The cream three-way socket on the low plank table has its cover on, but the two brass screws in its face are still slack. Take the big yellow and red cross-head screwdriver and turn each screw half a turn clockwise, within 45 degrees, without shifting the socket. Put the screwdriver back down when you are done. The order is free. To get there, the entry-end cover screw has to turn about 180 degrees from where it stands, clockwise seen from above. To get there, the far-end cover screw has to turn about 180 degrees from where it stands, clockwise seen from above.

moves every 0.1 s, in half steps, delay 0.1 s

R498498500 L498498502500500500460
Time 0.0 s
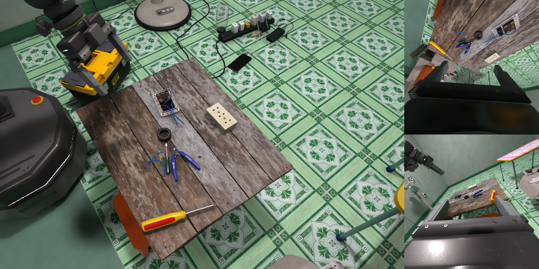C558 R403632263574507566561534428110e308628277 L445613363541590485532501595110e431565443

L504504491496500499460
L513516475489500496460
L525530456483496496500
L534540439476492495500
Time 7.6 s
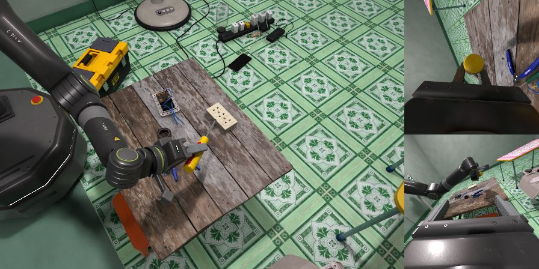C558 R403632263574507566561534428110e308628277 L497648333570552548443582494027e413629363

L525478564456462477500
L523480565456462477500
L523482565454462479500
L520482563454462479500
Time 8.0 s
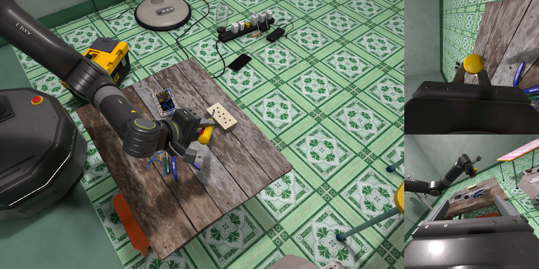C558 R403632263574507566561534428110e308628277 L503644348565558549465580451027e420628374

L520484563454462479500
L520484563454462479500
L516486562455460481500
L514488561455460481500
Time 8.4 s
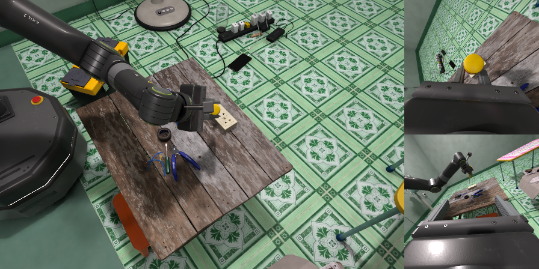C558 R403632263574507566561534428110e308628277 L507641362561565546496560420027e426624388

L514490561455458483500
L511490559456458485500
L509490557456456487500
L504494554457456491500
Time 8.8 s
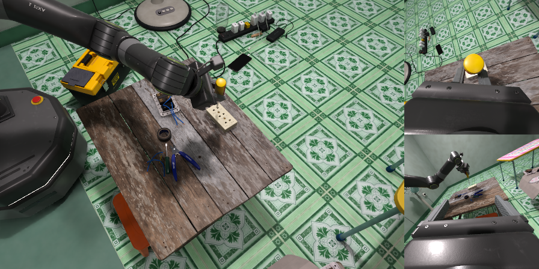C558 R403632263574507566561534428110e308628277 L510640375555573541530529409027e431617402

L502496547464460494500
L500496539470466494500
L498498527479476497500
L498500517485486499500
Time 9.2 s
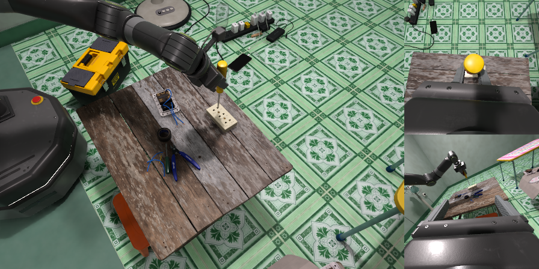C558 R403632263574507566561534428110e308628277 L511640384547580536556504417027e433610414

L498504509494492499500
L498508502498498498500
hold
hold
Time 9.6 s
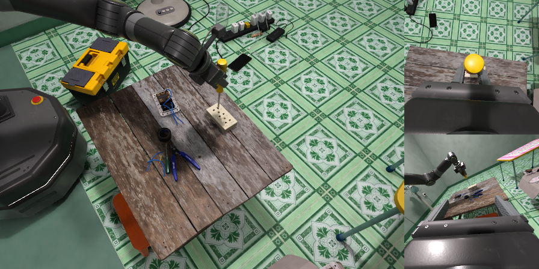C558 R403632263574507566561534428110e308628277 L511642386546582534560500420027e433609417

hold
L498498500
hold
L498504498
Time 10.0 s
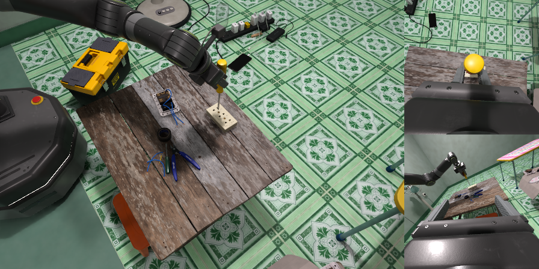C558 R403632263574507566561534428110e308628277 L511642386546582534559500420027e433609417

L495512497
L496512499
L498508500
hold
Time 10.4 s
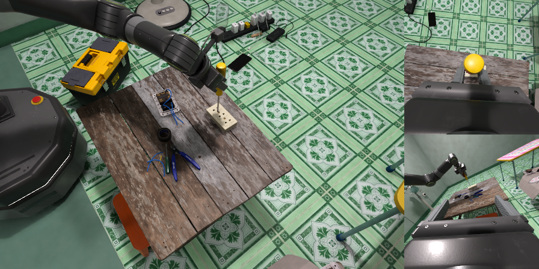C558 R403632263574507566561534428110e308628277 L511644385546582534559500420027e432611416

L498498500
hold
hold
L500496500
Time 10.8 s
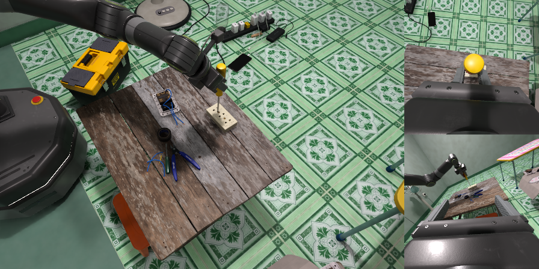C558 R403632263574507566561534428110e308628277 L511645385546582534559500420027e432611416

L500494502
L502494502
L502496500
L498500498
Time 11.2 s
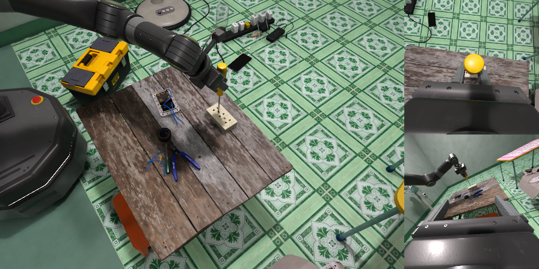C558 R403632263574507566561534428110e308628277 L512645386546582534559500420027e432611416

L496500501
hold
hold
L498494500
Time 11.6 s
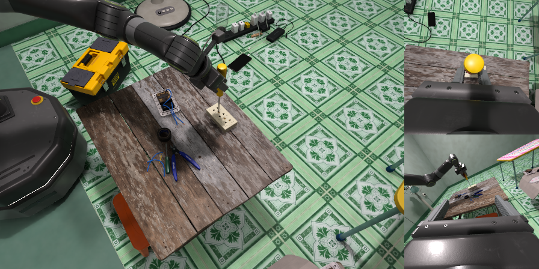C558 R403632263574507566561534428110e308628277 L511645385546582534559500420027e432611416

L498492500
hold
L500498500
hold
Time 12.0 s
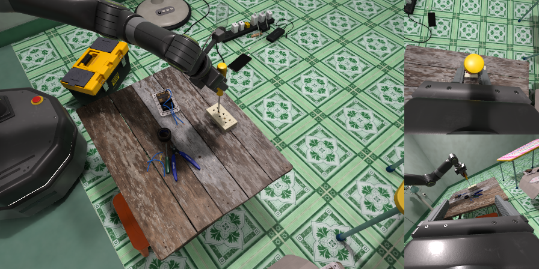C558 R403632263574507566561534428110e308628277 L511645385546582534559500420027e432611416

L498500500
hold
L496498501
hold
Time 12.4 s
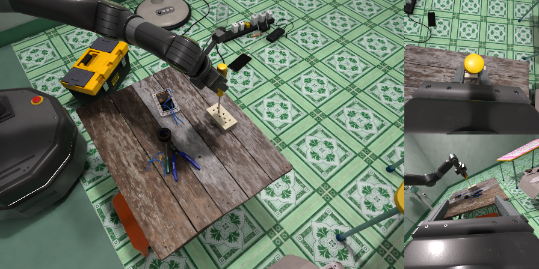C558 R403632263574507566561534428110e308628277 L512645385546582534559500420027e432611415

hold
L498494500500488500500
L498490500500482500500
L498492498500508500500
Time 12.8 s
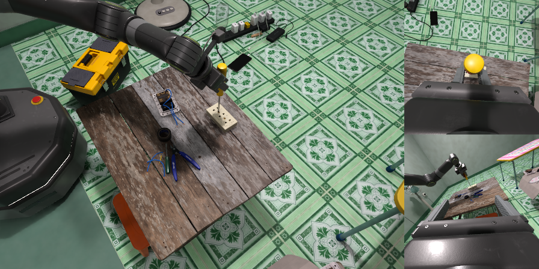C558 R403632263574507566561534428110e308628277 L512645385544582536564500423027e433611414

L498498498500532500500
L498500500500518500500
L498502500500492500500
L498500498500486500500
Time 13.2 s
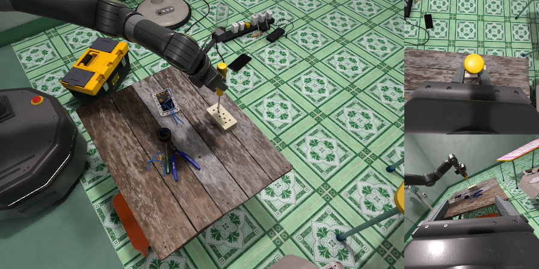C558 R403632263574507566561534428110e308628277 L511645385547582532556500417027e432610418

hold
hold
hold
L498494500500512498500
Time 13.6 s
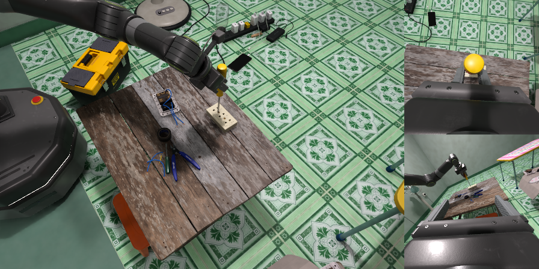C558 R403632263574507566561534428110e308628277 L511645385546582534560500420027e432611415

L498492500500518498500
L499494504500492500500
L501498504500466500500
L500500498500482500500
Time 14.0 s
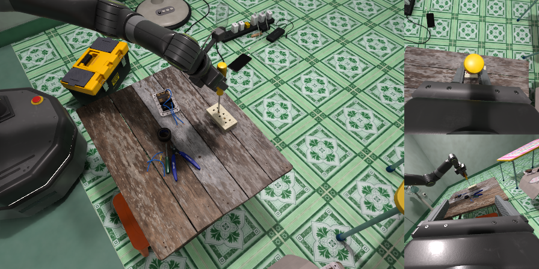C558 R403632263574507566561534428110e308628277 L512644386546582534561500421027e432610417

L495500497500510500500
L496498501500514500500
hold
hold
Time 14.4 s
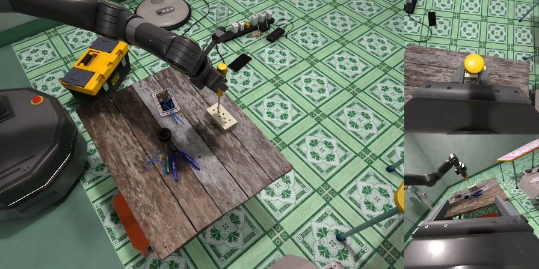C558 R403632263574507566561534428110e308628277 L511645386546582534560500420027e432611415

hold
hold
hold
L496498501500506500500
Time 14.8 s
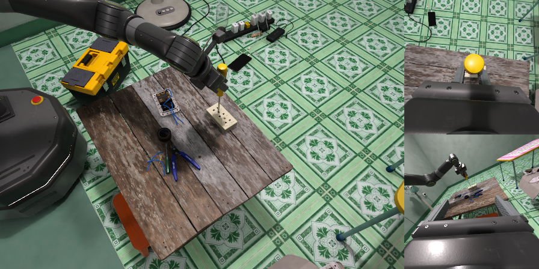C558 R403632263574507566561534428110e308628277 L512645385546582534560500420027e432611415

L494500499500512500500
L494500499500518498500
L496500501500526498500
L496500501500532500500
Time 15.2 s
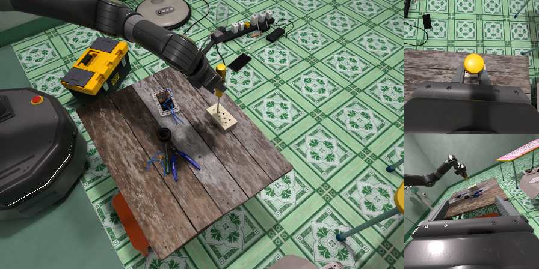C558 R403632263574507566561534428110e308628277 L511645385550582529551500414027e431611419

L498500500500536502500
L498500500500538500500
L498500500500538500500
L498500502500538500500
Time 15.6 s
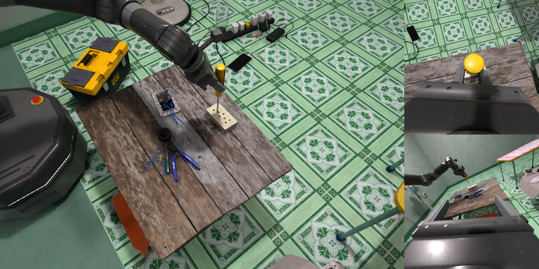C558 R402632263574507566561534428110e308628277 L511645385556582514525499403027e430607429

L498500502502538500500
L498500502502536500500
L500500502500536502500
L500500502500538500500
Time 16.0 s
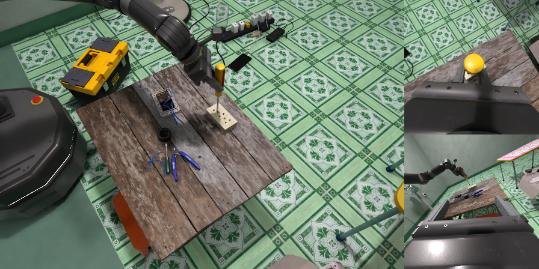C558 R402632263574507566561534428110e308628277 L511646385558582497496499400027e428601438

L498500502502538500500
L498500502502538500500
L500500502502538500500
L500500502502538500500
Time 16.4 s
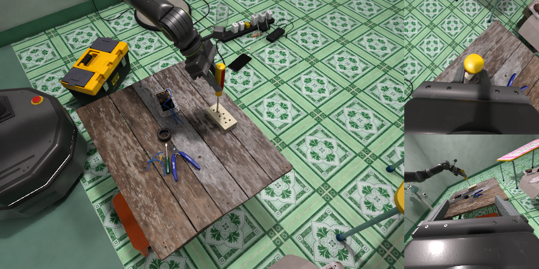C558 R402632263574507566561534428110e308628277 L511646385554582480467499406027e427594444

L498500502502538500500
L498500502502538500500
L498500502502536500500
L498500502502536500500
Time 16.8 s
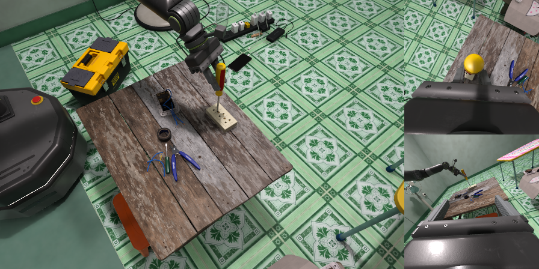C558 R403632263574507566561534428110e308628277 L511646385546581465441499419027e426590446

L500500502504538499500
L500500502504534499500
L498500500502528500500
L496500501500520500500
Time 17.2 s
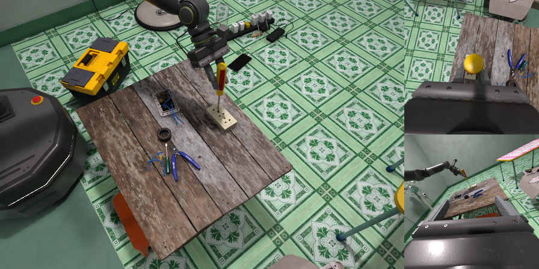C558 R403632263574507566561534428110e308628277 L511645385536582455422500438027e427590445

L496500499502512500500
L496500499502506500500
hold
hold
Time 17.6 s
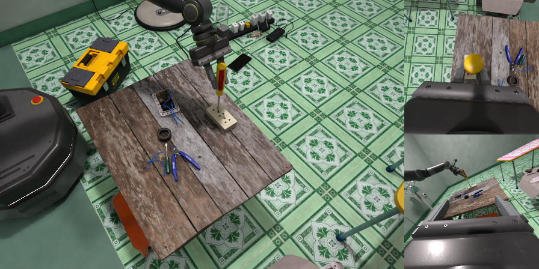C558 R403632263574507566561534428110e308628277 L511645385532582452417500445027e428591444

L500488500
L502478498500498500500
L502478498500486500500
L498488498500470500500
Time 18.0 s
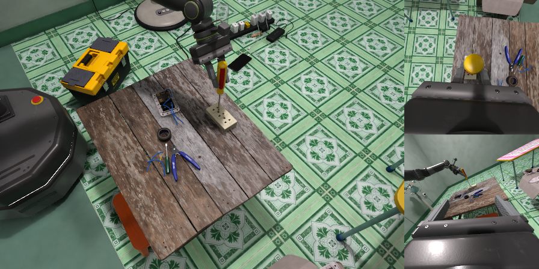C558 R403632263574507566561534428110e308628277 L511643384533582453418500443027e428590444

L498494500500456500500
L498496502500444500500
L498496502500440500500
L498496502498438498500
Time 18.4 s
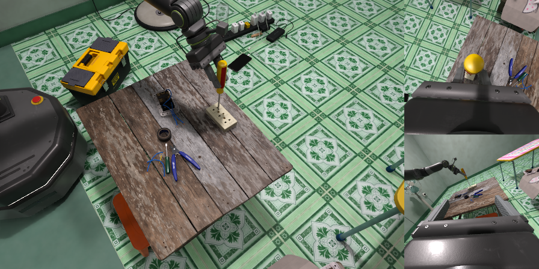C558 R403632263574507566561534428110e308628277 L511643385547582468443500418027e427588446

L498496502498438498500
L498496502500438500500
L498496502500438500500
L498498502500438500500
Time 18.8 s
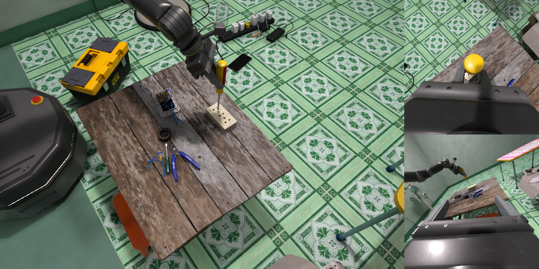C558 R403632263574507566561534428110e308628277 L512642385557582492487500401027e428594442

L498498502500438500500
L498498502500438500500
L497498503500440500500
L497498503500442500500
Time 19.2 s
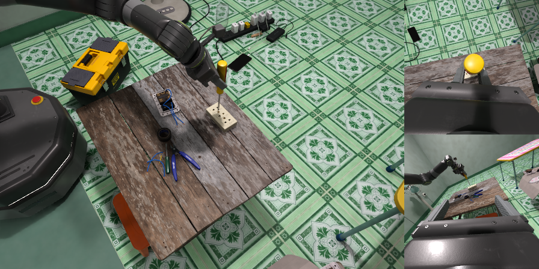C558 R403632263574507566561534428110e308628277 L512643385554582519534499406027e431605429

L496496501502456500500
L496498501502472500500
L498504500
L498510500
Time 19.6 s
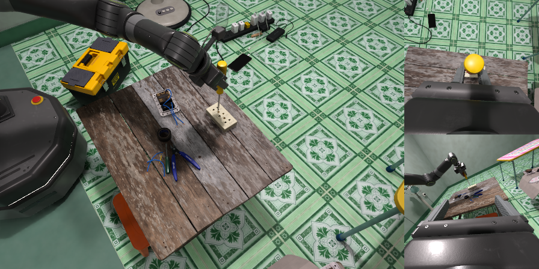C558 R403632263574507566561534428110e308628277 L511643386546582534559500419027e433610416

L498508500500500500500
L498506500
hold
hold
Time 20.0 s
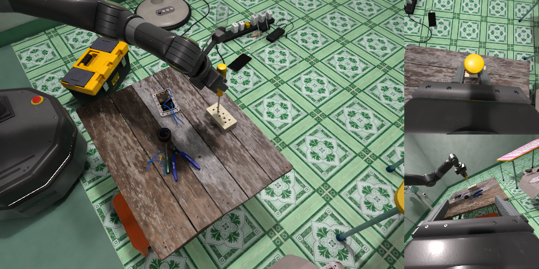C558 R403632263574507566561534428110e308628277 L511645385546582534560500420027e432611415

hold
L498494500
L498492502
L499494504500500498500
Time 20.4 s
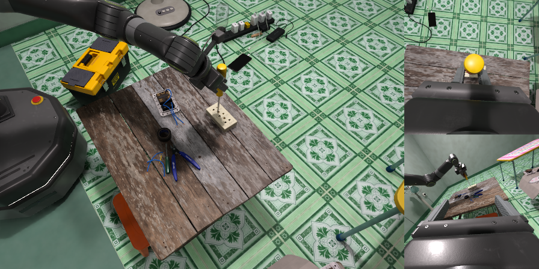C558 R403632263574507566561534428110e308628277 L511645386546582534559500420027e432611415

hold
L498500502
L498500500
hold
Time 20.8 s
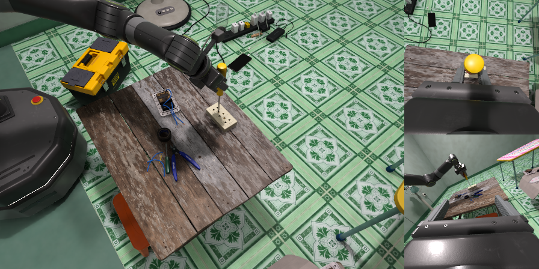C558 R403632263574507566561534428110e308628277 L511645386547582534559500420027e432611416

hold
hold
L498494498
hold
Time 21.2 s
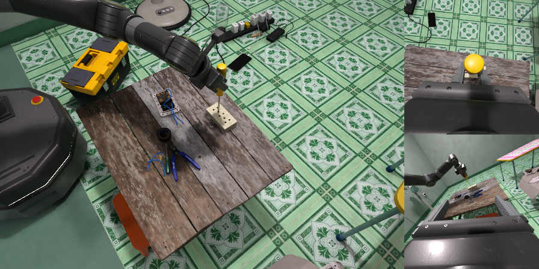C558 R403632263574507566561534428110e308628277 L511645386547582534559500420027e432611416

L496494501
L496496501
L498498500
L498500500
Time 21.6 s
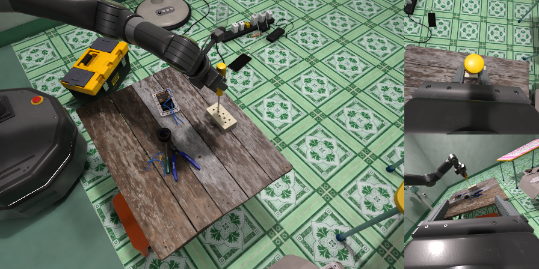C558 R403632263574507566561534428110e308628277 L511645386547582534559500420027e432611416

L498500500
hold
hold
hold
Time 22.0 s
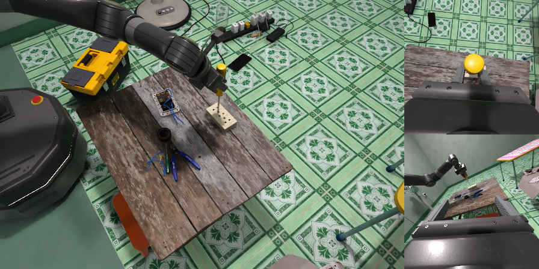C558 R403632263574507566561534428110e308628277 L511645386547582534559500420027e432611416

L498498500500504500500
L496498499500510500500
L496498499500518500500
L496500499500526500500
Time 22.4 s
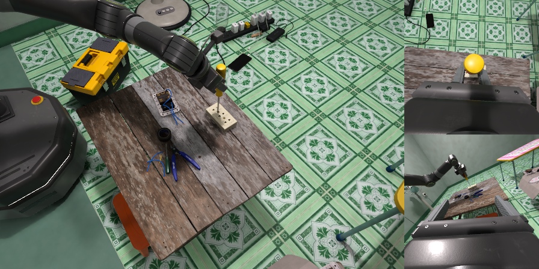C558 R403632263574507566561534428110e308628277 L511645386548582532555500417027e432611417

L496500499500532500500
L496500499500536500500
L498500500500538500500
L498500500500540500500
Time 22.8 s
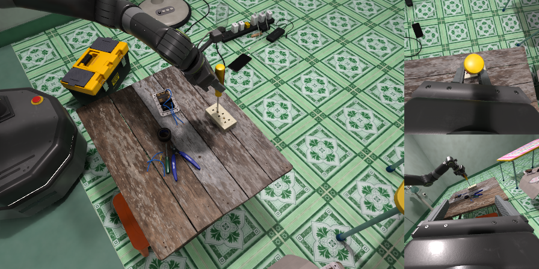C558 R402632263574507566561534428110e308628277 L511646385555581519532500405027e430609426

L498500500500538500500
L498500502500538500500
L500500502500538502500
L500500502500538502500
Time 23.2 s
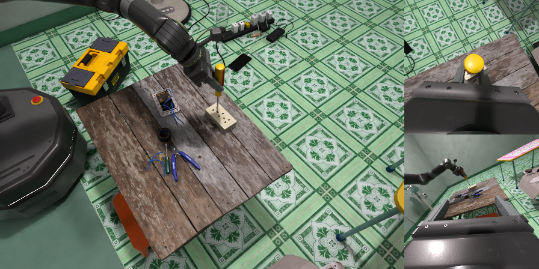C558 R402632263574507566561534428110e308628277 L511646385558581502503500400027e428602436

L498500502500538500500
L498500502500538500500
L498500500500538500500
L500500500500538500500
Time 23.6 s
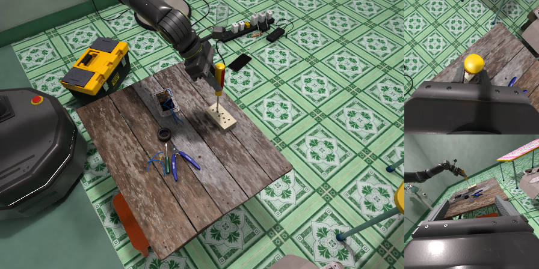C558 R403632263574507566561534428110e308628277 L511646385556581484474500403027e427595443

L500498502500538500500
L498500502502538500500
L498498502502538500500
L498500502500536500500
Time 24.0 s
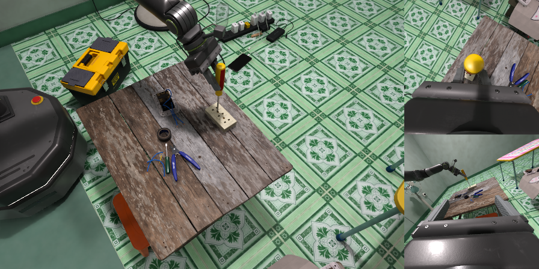C558 R403632263574507566561534428110e308628277 L511646385549581469447500415027e426590446

L500500502500538500500
L500500500502538500500
L498500498502534500500
L498500498500528498500
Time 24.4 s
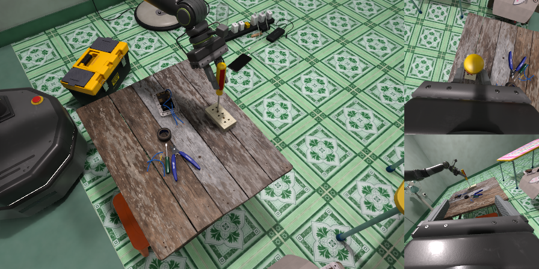C558 R403632263574507566561534428110e308628277 L511646385538582457425499434027e427590446

L498500500500520498500
L496500499502514500500
hold
hold
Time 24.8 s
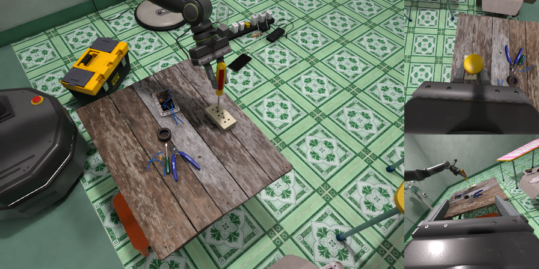C558 R403632263574507566561534428110e308628277 L511645385532581452417500445027e428591444

L498500500500500500500
hold
hold
L498490502
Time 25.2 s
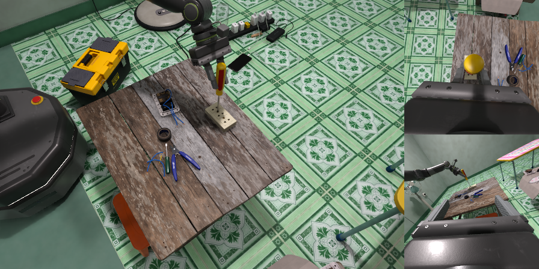C558 R403632263574507566561534428110e308628277 L511645385532581451417500445027e428591444

L498482502
L498478500
L496482501
L496488501
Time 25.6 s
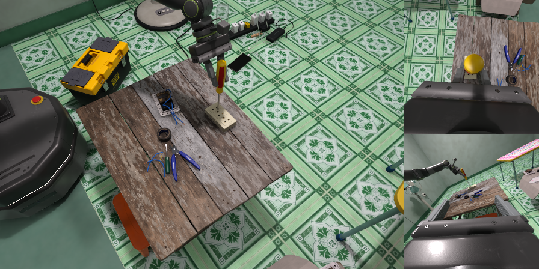C558 R403632263574507566561534428110e308628277 L511643385532582452417500445027e428589444

hold
hold
L500496500500486498500
L500496500500472498500
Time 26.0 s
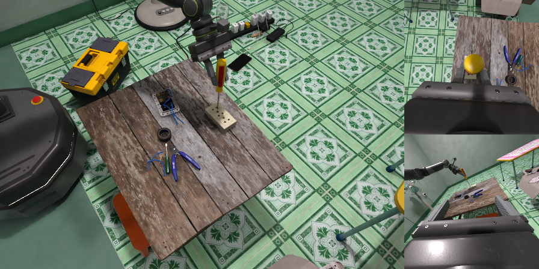C558 R403632263574507566561534428110e308628277 L511642385533582452417500444027e428587445

L498496502500458500500
L498496502500448500500
L498496502500444500500
L498498502498444500500
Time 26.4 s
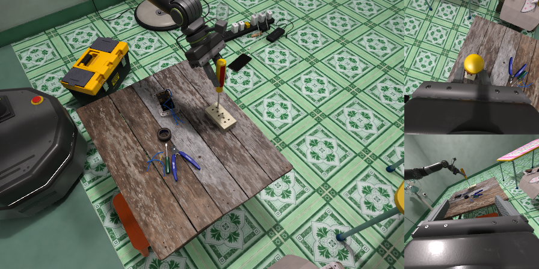C558 R403632263574507566561534428110e308628277 L511642385547582466441501419027e427586447

L498498502498444500500
L498498502500444500500
L498500502500442500500
L497502503500442500500
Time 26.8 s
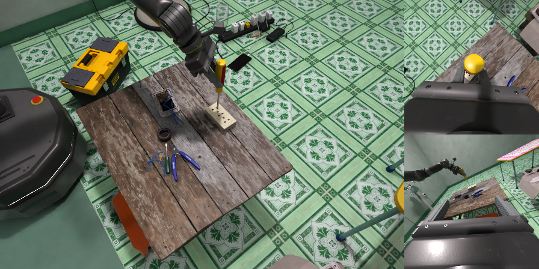C558 R403632263574507566561534428110e308628277 L511642386556582488480500402027e427591444

L497502503500444498500
L497502503500446498500
L498502502500458500500
L498500500500474500500
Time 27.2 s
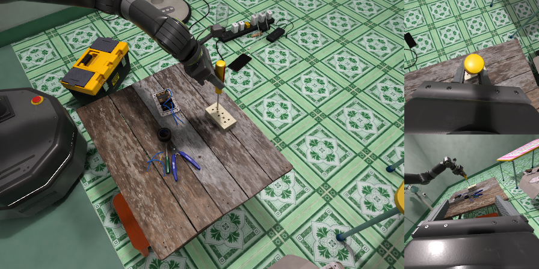C558 R403632263574507566561534428110e308628277 L511644386557581512521499402027e429603434

L496498501500488500500
hold
hold
hold
